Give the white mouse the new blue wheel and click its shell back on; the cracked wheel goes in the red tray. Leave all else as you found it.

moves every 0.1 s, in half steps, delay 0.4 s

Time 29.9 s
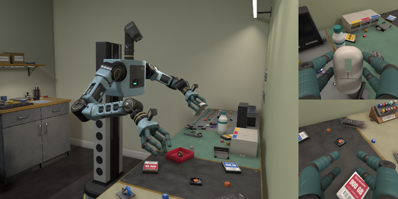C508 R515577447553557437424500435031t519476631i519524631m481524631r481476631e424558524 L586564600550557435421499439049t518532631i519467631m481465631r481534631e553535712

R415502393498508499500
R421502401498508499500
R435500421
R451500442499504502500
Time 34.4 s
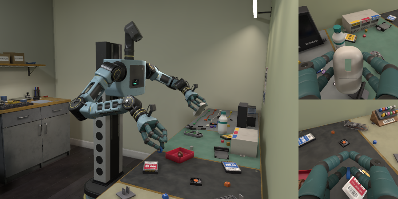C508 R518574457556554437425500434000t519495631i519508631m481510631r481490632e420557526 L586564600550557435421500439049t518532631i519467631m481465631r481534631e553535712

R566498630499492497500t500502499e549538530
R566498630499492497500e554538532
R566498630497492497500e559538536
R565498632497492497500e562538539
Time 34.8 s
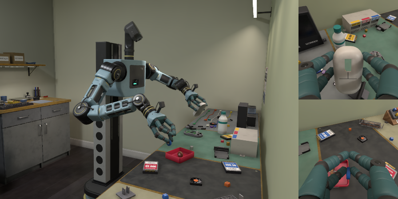C508 R529573478559553438428500431000t519495631i519508631m481510631r481490632e425564531 L586564600550557435421500439049t518532631i519467631m481465631r481534631e553535712

R565498632499490497500i500497499e567536543
R566496630499490497500e570532546
R566496630499490496500e571528551
R566496630499492497500e572524553
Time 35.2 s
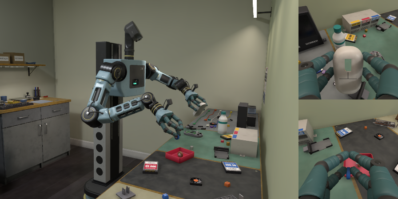C508 R540574498561551440430500428000t519495631i519508631m481510631r481490632e433570536 L586564600550557435421499439049t518532631i519467631m481465631r481534631e553535712

R564498629499492497500e573518556
R564498629499492497500e573514558
R564502629499492497500e571510562
R564506629499492497500e569504563
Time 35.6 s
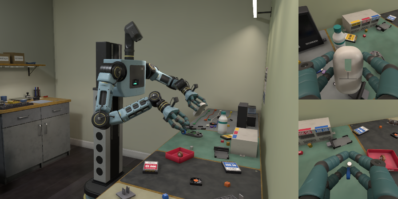C508 R550573519565550442434500425000t519495631i519508631m481510631r481490632e444575543 L586564600550557435421499439049t518532631i519467631m481465631r481534631e553536712

R562510624e565500562
R556514616499494497500e558496557
R545514593
R531512568
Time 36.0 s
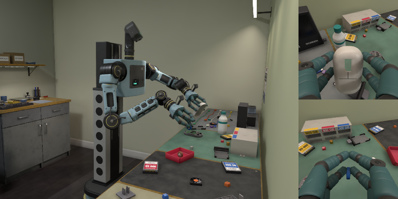C508 R562574543568548444437500423000t519495631i519508631m481510631r481490632e459578556 L586564600550557435421499439049t518532631i519467631m481465631r481534631e553536712

R518506538
hold
hold
R499500502
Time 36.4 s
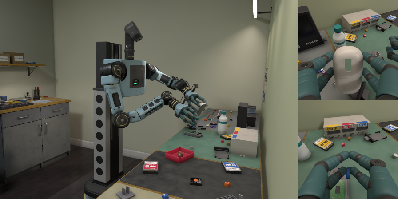C508 R570576559569547445438499421000t519495631i519508631m481510631r481490632e466578563 L586564601550557435421499439049t518532631i519467631m481465631r481534631e553536712

hold
hold
hold
R505512491500496500500
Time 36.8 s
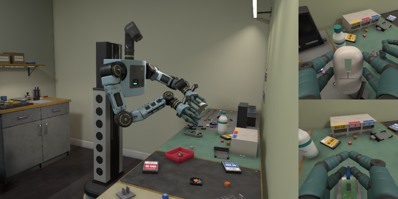C508 R573576564570547446439500421000t519495631i519508631m481510631r481490632e468577566 L586564601550557435421499439049t518532631i519467631m481465631r481534631e553536712

R512524483500494500500
R515534482498494499500
R512538485498494499500
R507534492
R502530494500498500500
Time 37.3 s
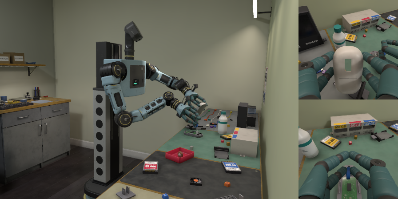C508 R574578563570547447440500420000t519495631i519508631m481510631r481490632e468577565 L586564601550557435421499439049t518532631i519467631m481465631r481534631e553535712

R499518497
hold
hold
Lt501477494i499538485m499539486r499462487
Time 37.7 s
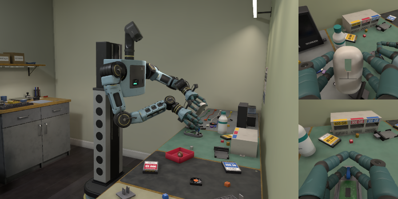C508 R576584561572547448442499419000t519495631i519508631m481510631r481490632e467578563 L586564601550557435421499439049t518532631i519467631m481465631r481534631e553535712

hold
hold
hold
hold
